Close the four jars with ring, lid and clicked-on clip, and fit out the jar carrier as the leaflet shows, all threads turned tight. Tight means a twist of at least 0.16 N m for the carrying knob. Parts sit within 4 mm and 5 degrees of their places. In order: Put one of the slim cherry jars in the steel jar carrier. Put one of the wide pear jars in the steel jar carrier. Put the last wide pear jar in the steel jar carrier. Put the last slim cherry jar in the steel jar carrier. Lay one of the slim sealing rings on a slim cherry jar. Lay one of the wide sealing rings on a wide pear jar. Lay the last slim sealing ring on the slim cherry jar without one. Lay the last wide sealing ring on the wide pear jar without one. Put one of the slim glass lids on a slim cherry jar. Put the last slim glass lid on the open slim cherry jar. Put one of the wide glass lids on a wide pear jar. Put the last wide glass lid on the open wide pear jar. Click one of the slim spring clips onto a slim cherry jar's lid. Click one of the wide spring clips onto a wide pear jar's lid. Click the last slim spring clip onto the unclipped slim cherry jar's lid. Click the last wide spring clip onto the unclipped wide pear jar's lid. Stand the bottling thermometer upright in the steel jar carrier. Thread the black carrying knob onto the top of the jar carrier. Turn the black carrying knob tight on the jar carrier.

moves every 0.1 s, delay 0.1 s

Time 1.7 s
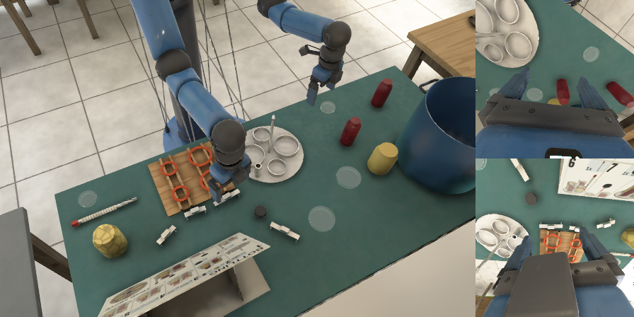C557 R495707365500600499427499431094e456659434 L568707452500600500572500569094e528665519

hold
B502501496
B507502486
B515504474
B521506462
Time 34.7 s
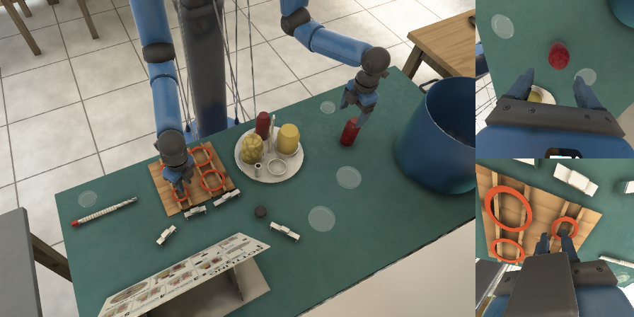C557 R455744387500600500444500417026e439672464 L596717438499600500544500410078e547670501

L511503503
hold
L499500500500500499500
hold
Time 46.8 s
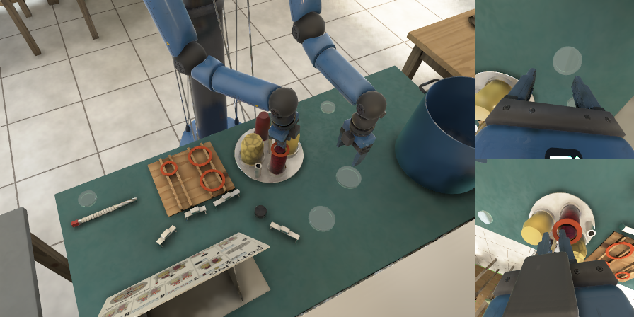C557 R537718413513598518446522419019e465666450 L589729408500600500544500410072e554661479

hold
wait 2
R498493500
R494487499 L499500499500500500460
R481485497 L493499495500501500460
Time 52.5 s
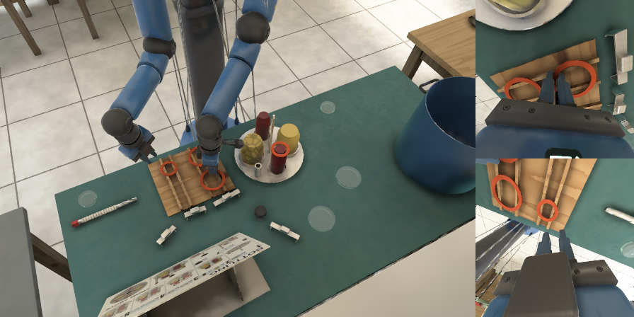C557 R429729404512598517443521421020e438672472 L479747405500600500494500400010e511655469

R509507502499515503500 L513463509502492500500
R510508502498517504500 L517457513503489501500
R510508501498518504500 L519454515504488501500
R510508501499518503500 L521457516504487500500
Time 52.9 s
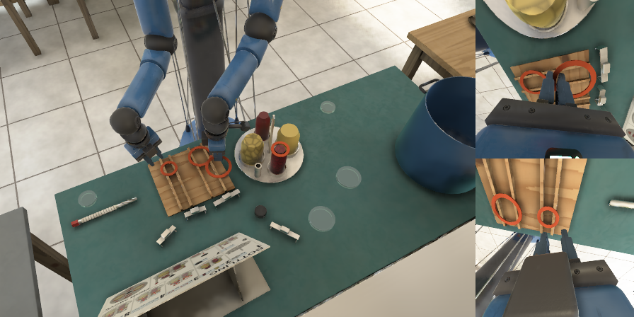C557 R433732405511599512426516435027e439672476 L485731409498600502507502400010e517662479

R510509501499518503500 L522463518504487500500
R510509501498517504500 L524475520503488500500
R510509501498517504500 L527488522503489500500
R510509502498518503500 L533501526504487500500
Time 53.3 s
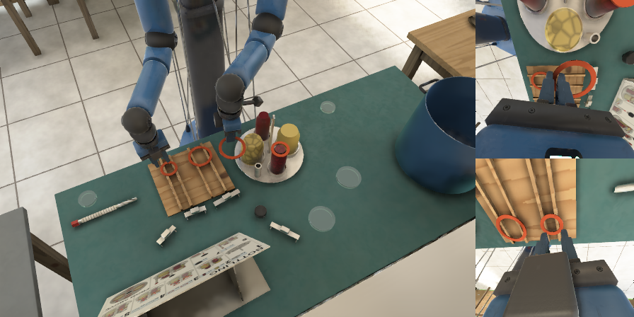C557 R437736405508599507410510457027e439672480 L495717417497600506525506403010e523666487

R510508502498518503500 L535510528504485501500
R510508502498518504500 L527511522503488501500
R510509502499518504500 L516509513502493500500
R509509502499517503500 L507505506501497499500
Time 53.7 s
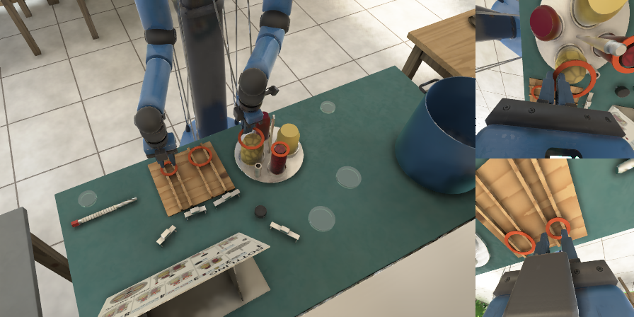C557 R442740406504600502401504484027e438671483 L507720427494599510542512410010e529670498

R508508501499516503500
R506506501499512502500 L500500500
R504503500499508501500
R502501501
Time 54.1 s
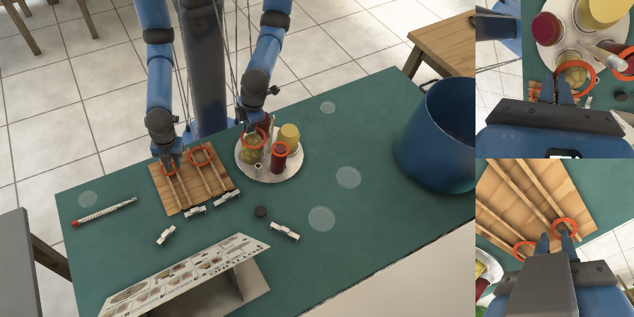C557 R445743407500600500400500505027e436671485 L508721428495599510544512411010e530670500

hold
R500500500
hold
hold
hold
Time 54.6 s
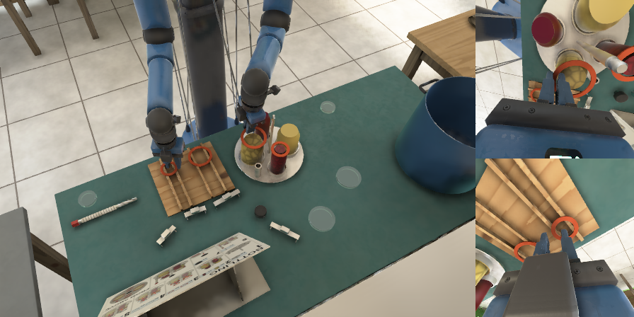C557 R445744407500600500400500507027e436671485 L508721428495599510544512411010e530670500

R500506500 L499501499501499500500
R501513500 L499503499502499501500
R501514500 L499504499
R500512500500500501473 L499505500
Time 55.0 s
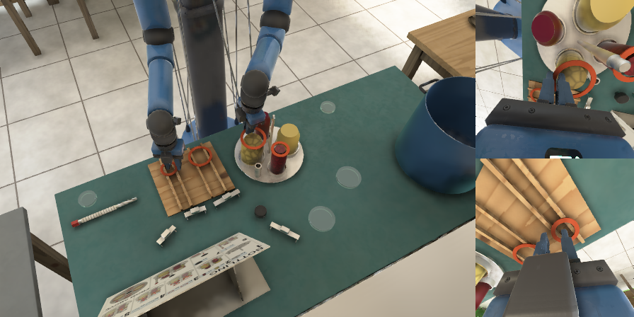C557 R445746407500600500400500506027e436671484 L508722428494599512544513411010e530670499

L499504501
R500501501 L499502502
R500500501
hold
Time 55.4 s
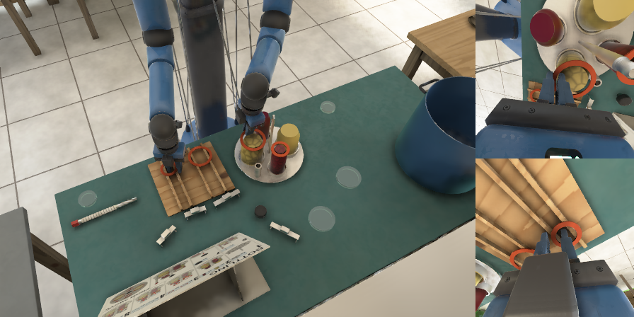C557 R445750406499600500400499506018e436671483 L508724428494599512544514411010e530670499

hold
hold
hold
L500500500500500500510
L500500500500500500508
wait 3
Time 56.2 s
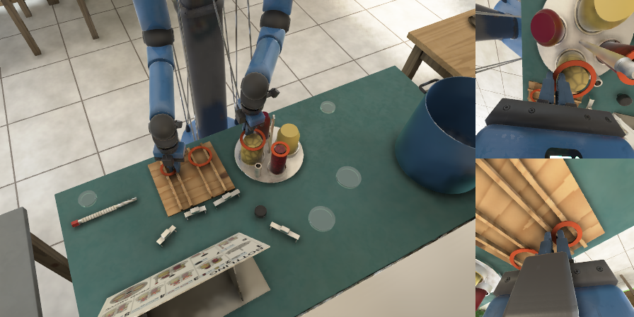C557 R445750407499600500400499506013e436671483 L508724428494599512544514411010e530670499

hold
hold
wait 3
L500493501
R500499500 L500486502
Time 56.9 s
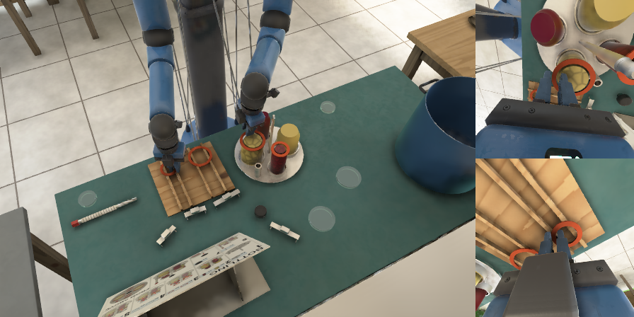C557 R445750407499600500400499506013e436671483 L508724428494599512544514411018e530670499

R500493500 L498483509500500499500
R503485501 L496484519499500499500
R514481507500499499500 L496488534498500499500
R526479513500498498500 L497492545498500499500
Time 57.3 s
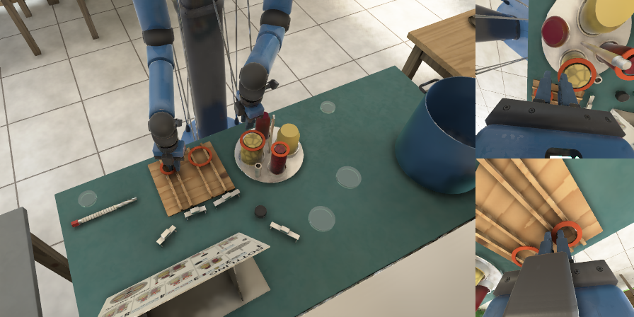C557 R446747407499600500400499506013e436671484 L507717432494599511544513411018e530671503

R536477518500497497500 L503495546498500499500
R542476520500496497500 L511497541498500499500
R544476521501496497500 L522498534
R545477521501496497500 L532498526499500499500
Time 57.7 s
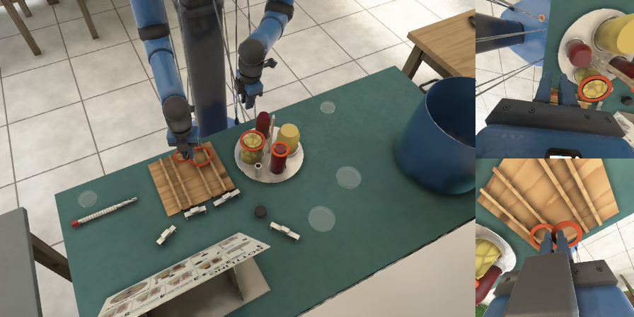C557 R460737414502600499400502502013e431670488 L508714452496600507545508411018e536672521

R546478520501496496500 L541498519498500499500
R546479521501496496500 L548499514498500499500
R546479522501496496500 L552502510
R546479522501496496500 L553505508499501498500
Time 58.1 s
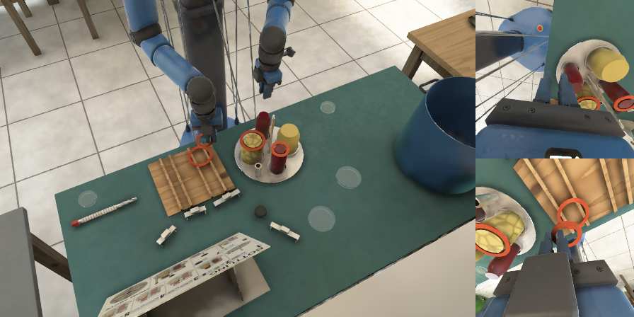C557 R480727423507600500400507496013e425670485 L526714461497600505545506411018e537670536

R545478522501495497500 L552507506498501498500
R545477522501495497500 L552510506498500498500
R546481521501496496500 L552512506
R548486521501496496500 L552513506499500498500
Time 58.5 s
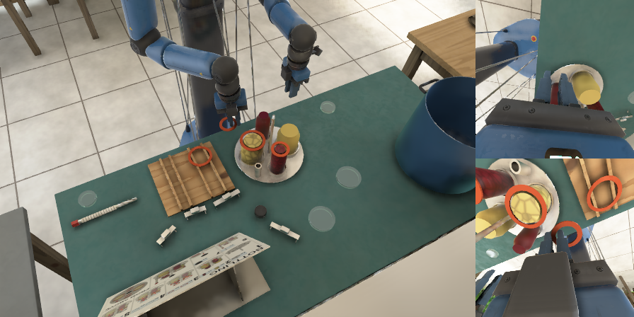C557 R500717434511599501401511489013e428671476 L548717464498600502544503410018e528669539

R549495519501495496500 L551513506
R548503517501495497500 L548513507499500499500
R537506512500497497500 L536510505499500499500
R524505507500498497500 L523506503
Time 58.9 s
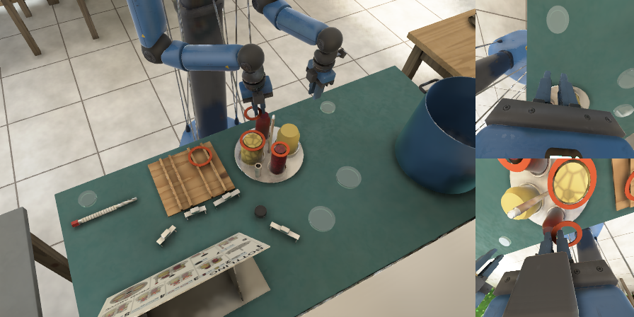C557 R520715442516599503403516483013e438672469 L570722468498600501545501410018e524670532

R511503503 L511502501
L503500500
R500500500
hold
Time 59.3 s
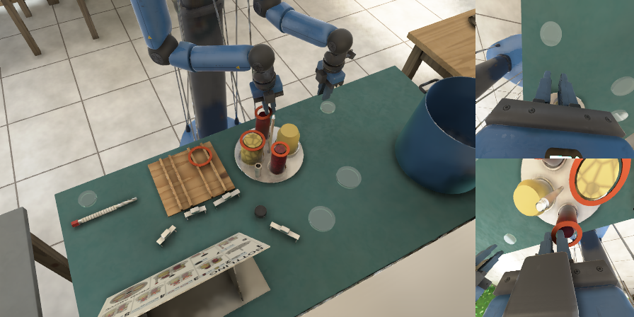C557 R527716444518598503404518481013e442672468 L576724469499600500545501410018e524671529

hold
hold
R501499499
hold
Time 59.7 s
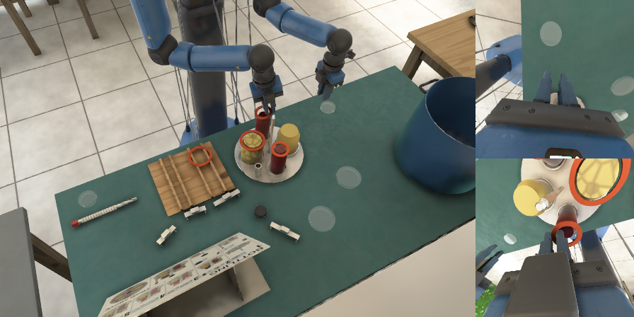C557 R527716444518598503404518481013e442672468 L576724469500600500545501410018e524671529

hold
R500500500
hold
hold
R500500501501500499500
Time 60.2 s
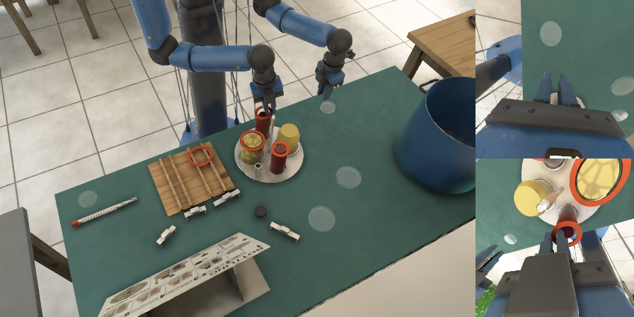C557 R527716444518598503404518481013e442672468 L576724469500600500545500410018e524671529

R500501501502499498500
R500503500
R500505500
R501504501
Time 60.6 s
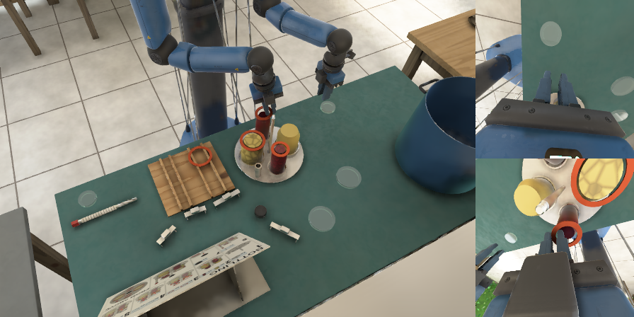C557 R527717444520598505404520481013e441672468 L576724469500600500545500410018e524671529

R501502501
R501501500
hold
hold
hold
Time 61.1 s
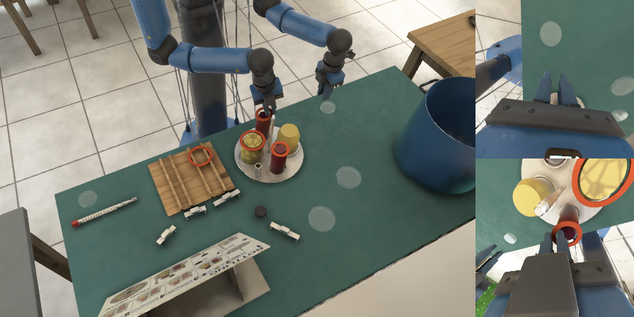C557 R527718444520598505404520481013e442672468 L576724469500600500545500410018e524671529

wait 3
R499499501
hold
R500500500
hold
R500500500500500500510
R500500500500500500508
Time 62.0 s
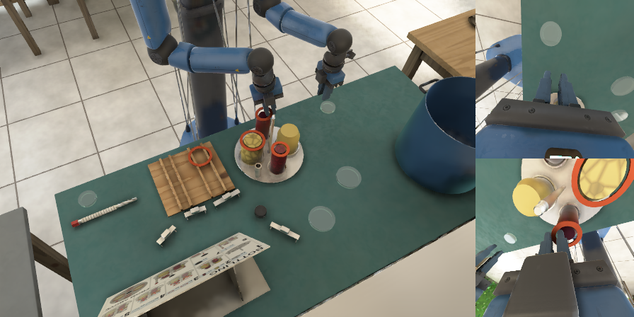C557 R527718444520598505404520481013e441672468 L576724469500600500545500410018e524671529

hold
hold
hold
hold
hold
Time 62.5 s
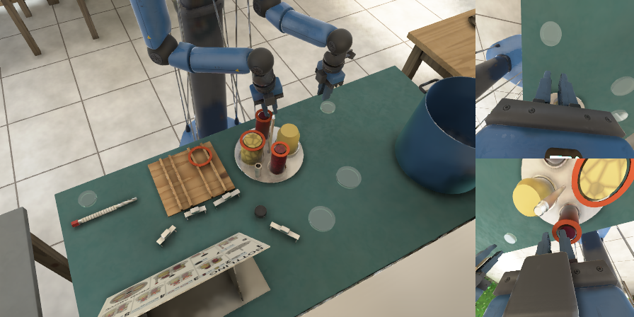C557 R527718444520598505404520481020e441672468 L576724469500600500545500410018e524671529

hold
R498494499
R494488498500500500540 L499499500500500500506
R482487492500500500540 L493496497500498500500
R468490485500500501540 L484493493500496500500
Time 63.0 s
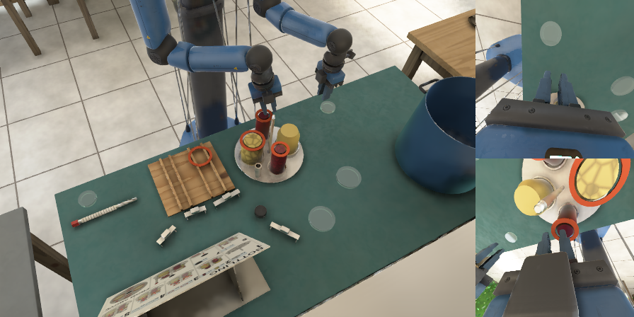C557 R525715443520598505404520480021e441672468 L576724468500600500545500411018e524671529

R457492479499500502540 L471488486500493500500
R452494477499500502540 L460484481500491500500
R450498477499500502529 L454483478500490500500
R450501477499500503500 L452485477500490500500
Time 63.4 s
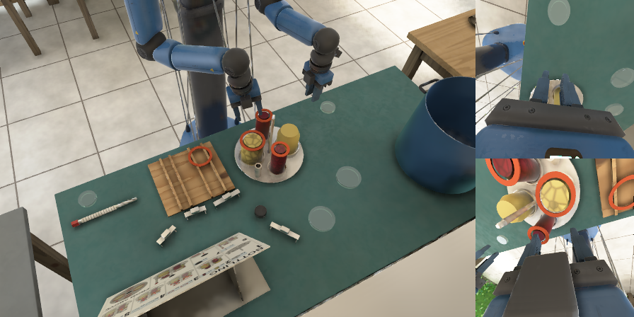C557 R506712434518598505404519480061e432672473 L562718462500600500555500416024e526671532

R451504477499500503500 L452488476500489501500
R451507477499500503500 L452490475500489501500
R451510477 L452492474499490501500
R451512477499500503500 L451494474499490501500
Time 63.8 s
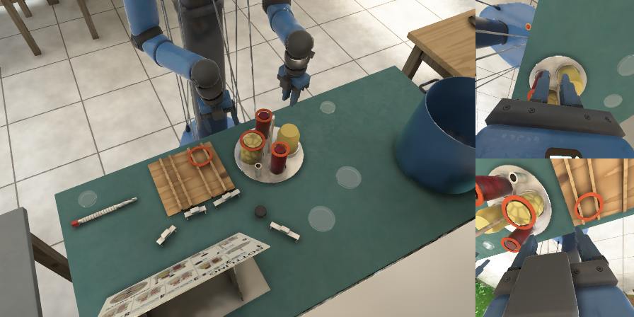C557 R485714424515599504403515480077e427671482 L541713451501600500567500426024e533671529

R451514478 L451496474500490501500
R451516479499500503500 L451498474500490501500
R452517479499501503500 L451501473500490501500
R452517479499501503500 L451503473500491501500
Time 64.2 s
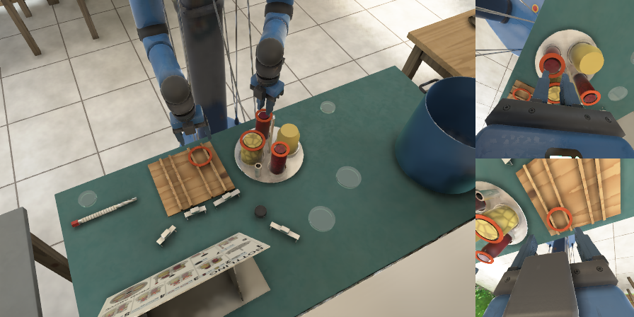C557 R463720415512599504403512480077e431670488 L519712439501600500578499437024e534672517

R451516479499500503500 L452507473500491501500
R451515479499500503500 L453512473500491501500
R450514479498500503500 L454518474500491501500
R450513479 L456524476499491500500
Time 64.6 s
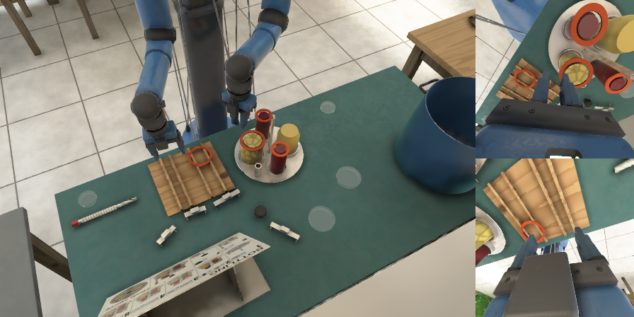C557 R442727406509600503402509481077e437671485 L498716428500600501586500448024e529671502

R450512480499500503500 L461531479499491500500
R449511479 L465537483499491501500
R449510480499500503500 L470542487500492501500
R449510480499500503500 L475542491500492501500
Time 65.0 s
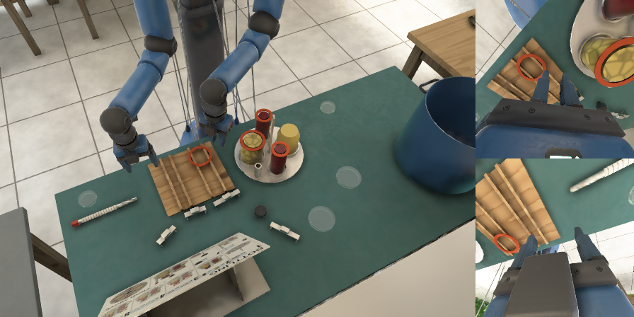C557 R420732397507600502402507481077e439672474 L482731419501600500592499461024e520667491

R449511480499500503500 L482532494499494501500
R452512482500500503500 L490519497499497501500
R470507489 L497508499
L500502500
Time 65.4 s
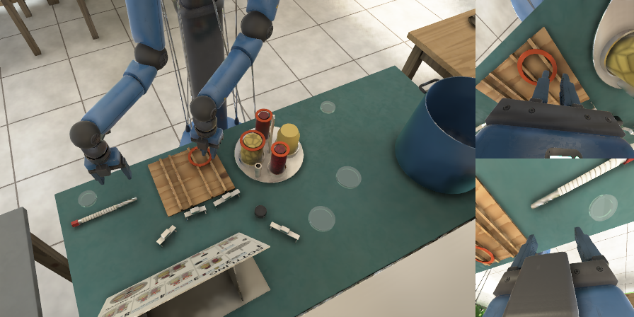C557 R400737389504600501402504481077e433672461 L475743417500600500594500467024e514663484

hold
hold
R500500500 L500500500
hold
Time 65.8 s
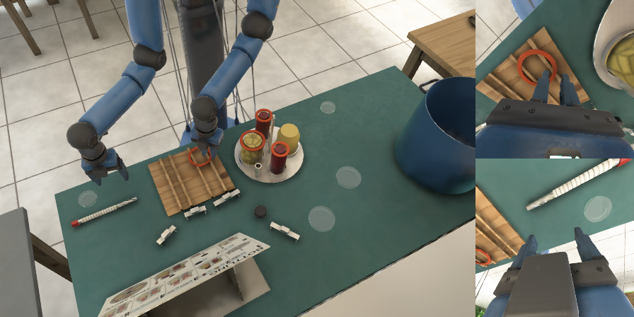C557 R399737389503600501402503481077e432671459 L475743417500600500594500467024e514663484

hold
hold
hold
hold
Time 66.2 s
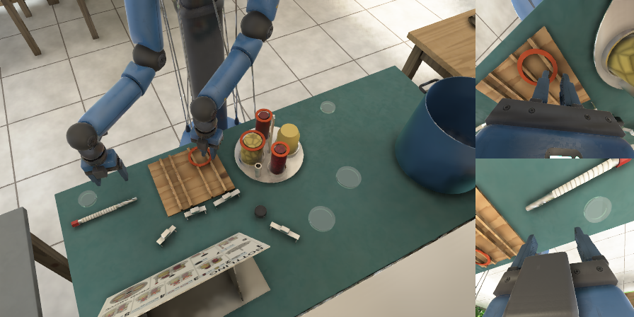C557 R399737388503600501402503481077e432671459 L475743417500600500594500467024e514663483

hold
L500499500
L500497500
L500496500
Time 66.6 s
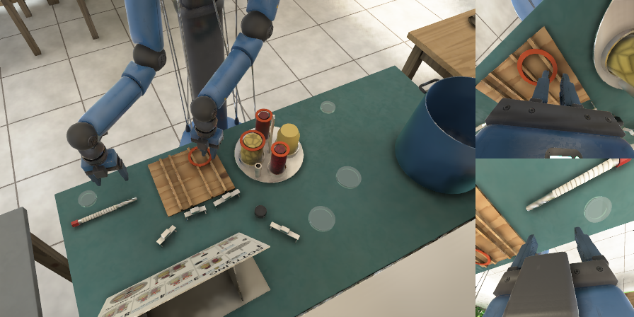C557 R399737388503600501402503481077e432671459 L475743417500600500594500467024e514663483

L500497501
hold
hold
hold
hold
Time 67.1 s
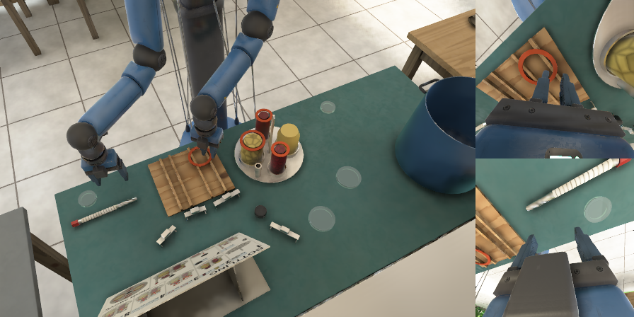C557 R399737388503600501402503481077e432671459 L475742417500600500594500467024e515664484

hold
L499500499
hold
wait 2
L501504501500499500500
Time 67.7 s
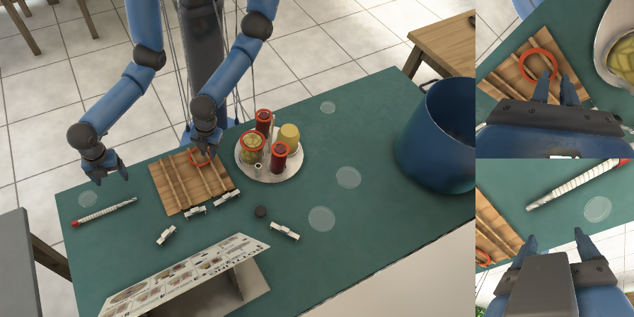C557 R399737388503600501402503481077e432671459 L475742417500600500594500467024e514663484

L501509501
L500513501
L500515500
L500513500
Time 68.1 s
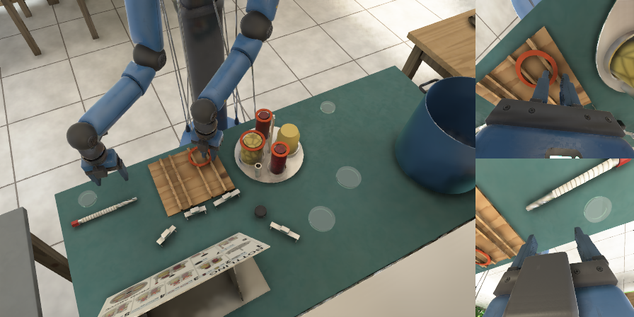C557 R399737388503600501402503481077e432671459 L475746417500600500595500468024e514663483

L500509500
hold
L500501500
L500500500500500500476
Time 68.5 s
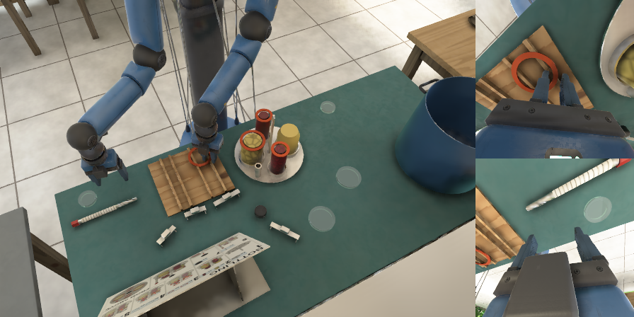C557 R399737388503600501402503481077e432671459 L475750417500600500595500468024e513662481

hold
hold
hold
hold
hold
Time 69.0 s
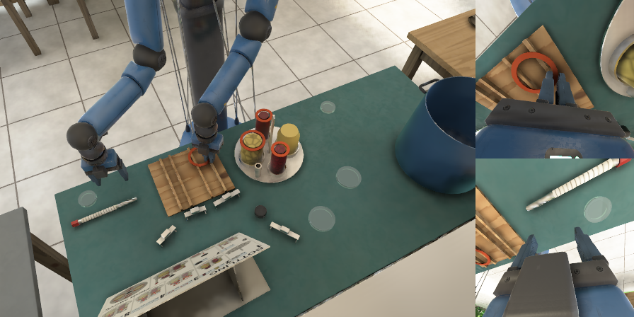C557 R399737388503600501402503481077e432671459 L475750417500600500595500468011e513662481

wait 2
R494502498 L500492500
R485505494499500501500 L501484499
R473508490 L505475494500500499500
R463511486499500501500 L511469488
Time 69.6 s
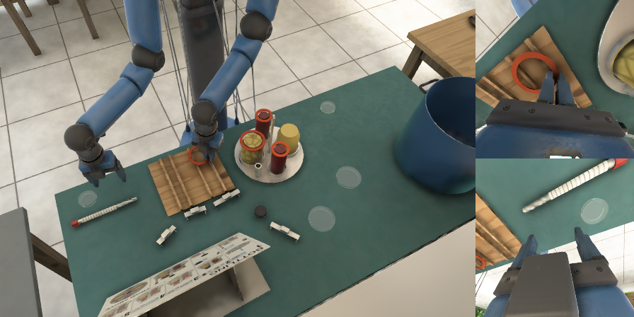C557 R396738387502600501402502481077e431671457 L475746417500600500595500468010e514663482

R458513484500500502500 L520466481500500498500
R460514485500500502500 L528466477
R470512489 L534467477499500498500
R482508493499500501500 L538469480
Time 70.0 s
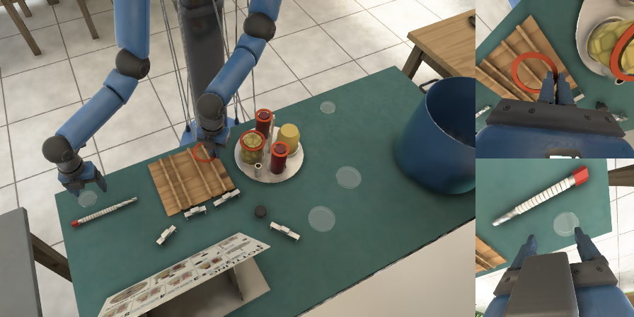C557 R379744381501600500402501480077e421667445 L483732410502600500595498468010e517663481

R492503497 L541471484500500498500
L543472487500500498500
L545474489499500498500
L546476490499500498500
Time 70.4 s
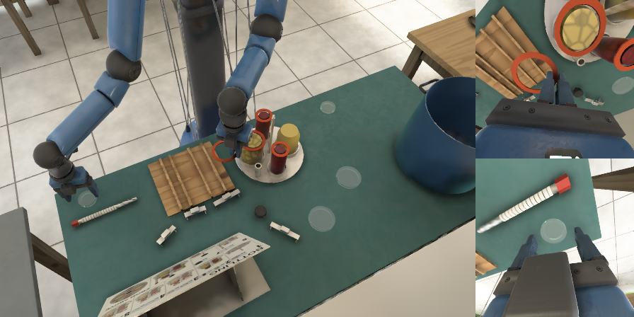C557 R374746379500600500402500480077e418666442 L501719402504600499595496468010e522663479

L547477492500499498500
L547479494500500498500
L548481496500500498500
L549483500500500498500
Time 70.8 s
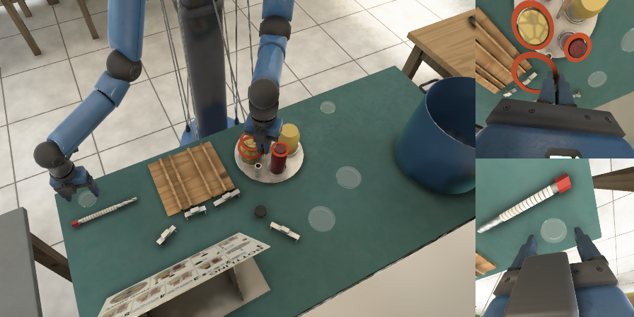C557 R374746379500600500402500480077e418666442 L522708398506600498595494468010e529663478

L546488505499500498500
L541495511
L534503519500500498500
L528510526
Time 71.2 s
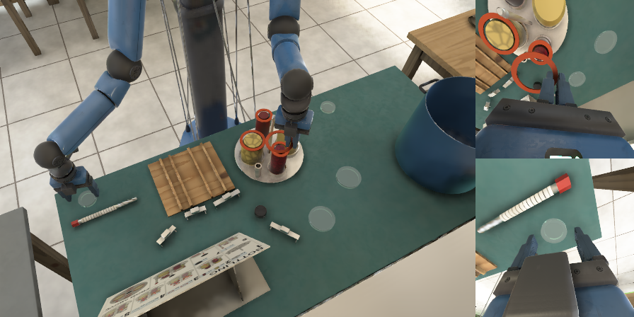C557 R374746379500600500402500480077e418666442 L542703401508600497594492468010e535664480

L520518533500500498500
L513525539
L506528541499500499500
L501527539499500499500
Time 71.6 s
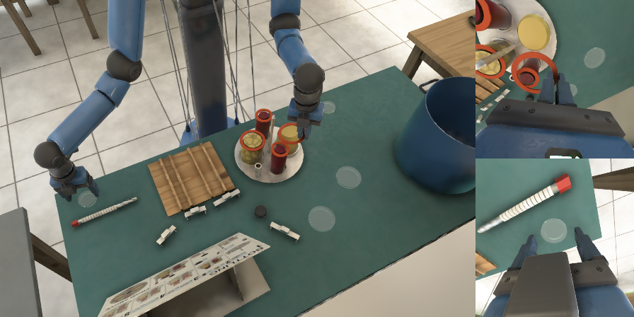C557 R374746379500600500402500480077e418666442 L551711415510599497594490468010e537669494

L498521529500500498500
L498513518
L499507508
hold
